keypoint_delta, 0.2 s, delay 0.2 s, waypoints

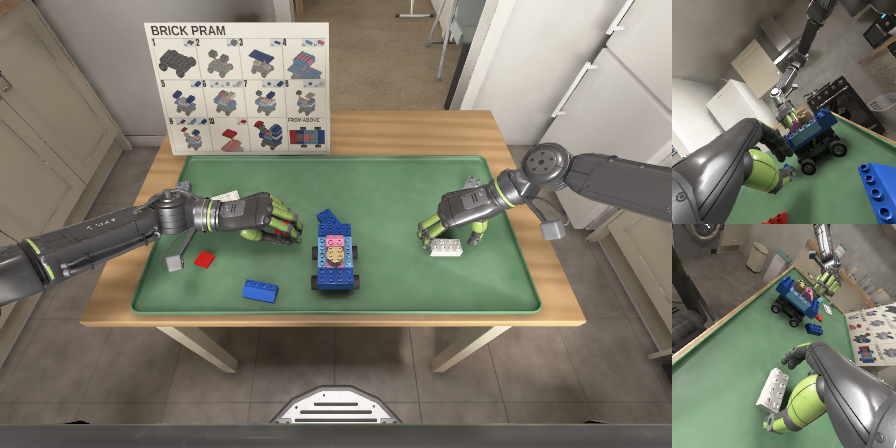R 231 551 341, 0 100 0, -100 0 0, 80, tips 15 0 124, 24 94 125, 6 94 125, -10 40 66, -21 39 60. L -89 526 334, 70 72 1, -72 70 -1, 12, tips 15 -33 125, 24 -60 125, 6 -60 125, -10 -40 66, -21 -39 59. Base. Head 0 55. Camera 593, 0 82 57, 100 0 0

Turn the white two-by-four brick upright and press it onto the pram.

R500516500504500499495499501t500500500i500500501m500500500r500500501l500500499 L500499500502498500496504499t500500500i500500500m500500500l500500500 B500500500 E501500
